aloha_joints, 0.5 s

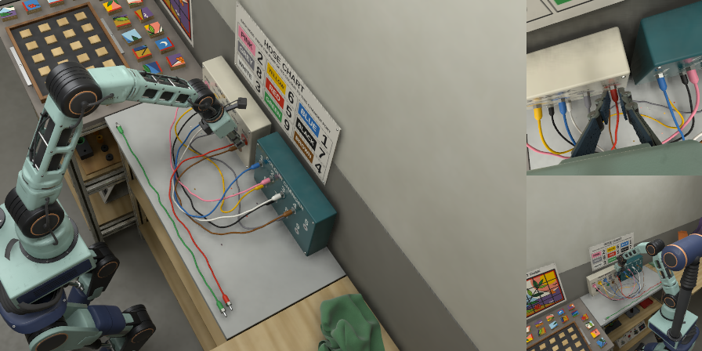R joints -3 24 -4 105 -1 27 6, 617 -10 142, 42 -4 -91, -8 -100 0, 21. Torso joints 316. Base. Camera -12 -875 1543, 37 42 -83, 81 -58 6
[-0.052, 0.411, -0.065, 1.833, -0.021, 0.466, 0.099, 0.15, 0.316, 0.000, 0.000, 0.000]

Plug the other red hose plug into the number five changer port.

[-0.058, 0.273, -0.108, 1.911, -0.041, 0.538, 0.152, 0.15, 0.316, 0.000, 0.000, 0.000]
